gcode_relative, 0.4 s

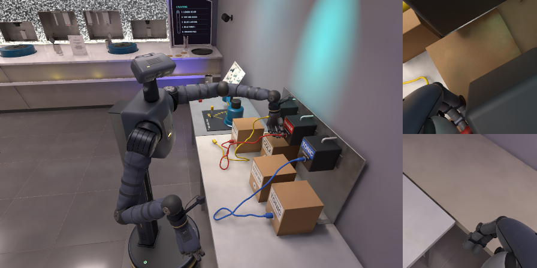R 324 -453 156, 13 28 -95, 51 -84 -17, 44, tips 15 17 124, 24 76 125, 6 76 125, -10 40 66, -22 39 59. L 715 182 294, 39 -69 -62, 16 -61 78, 9, tips 14 -35 124, 22 -61 126, 3 -58 126, -12 -54 123, -30 -58 109. Base. Camera 405 -936 1015, -11 82 -56, 99 13 0

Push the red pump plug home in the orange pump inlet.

T1 G91 G1 X0.0 Y0.0 Z0.0 A0.0 B0.0 C0.0 S44.0
T2 G91 G1 X-3.3 Y-1.5 Z-0.7 A0.0 B0.0 C0.0 S0.0
